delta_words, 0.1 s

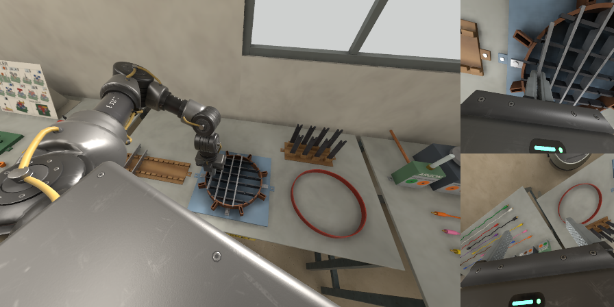R 596 233 6, 0 100 0, -87 0 50, 110. L -81 633 370, 0 100 0, 98 0 -19, 5. Base. Head 30 53. Camera 693, 0 80 60, 100 0 0

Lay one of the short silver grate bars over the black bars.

R right 0 L down 10 tipaway 0 close 5 B500500500
